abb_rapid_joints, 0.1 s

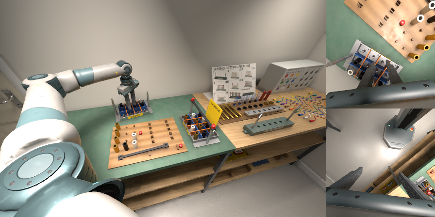R joints 124 56 -96 124 -62 98 -111, 443 -274 330, 0 0 -100, 0 100 0, 128. L joints 84 81 -85 94 -92 89 -67, 510 614 108, 1 1 -100, -99 -16 -1, 38. Torso joints 727. Base. Head 37 39. Camera 123 53 604, 62 47 -63, 60 -80 0
T_ROB_R: MoveAbsJ [123.8,55.7,-95.8,123.9,-61.8,97.7,-110.9], vmax, fine, tool0;
T_ROB_R: g_MoveTo 128.0;
T_ROB_L: MoveAbsJ [84.0,80.7,-85.1,94.2,-91.6,88.7,-67.0], vmax, fine, tool0;
T_ROB_L: g_MoveTo 38.2;
Set_torso [727.1];
Set_base [0.0,0.0,0.0];
Set_head [36.9,38.9];

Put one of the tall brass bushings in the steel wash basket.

T_ROB_R: MoveAbsJ [123.7,55.7,-95.8,123.8,-61.9,97.7,-110.9], vmax, fine, tool0;
T_ROB_L: MoveAbsJ [82.2,90.1,-84.6,106.6,-90.7,87.7,-64.0], vmax, fine, tool0;
